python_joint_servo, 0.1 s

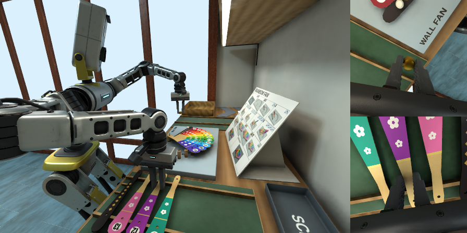R joints 114 80 -121 119 -90 82 -32, 352 -352 852, 0 0 -100, -94 33 0, 15. L joints 123 36 -126 92 116 -75 131, 482 198 938, 0 0 -100, -100 6 0, 20. Torso joints 331. Base. Camera 389 -778 1186, 6 96 -27, 100 -7 -4
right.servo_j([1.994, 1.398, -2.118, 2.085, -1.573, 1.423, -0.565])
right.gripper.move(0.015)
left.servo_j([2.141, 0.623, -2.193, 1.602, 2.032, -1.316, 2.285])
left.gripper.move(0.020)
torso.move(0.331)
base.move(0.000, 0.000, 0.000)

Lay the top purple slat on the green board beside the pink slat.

right.gripper.move(0.025)
left.gripper.move(0.000)
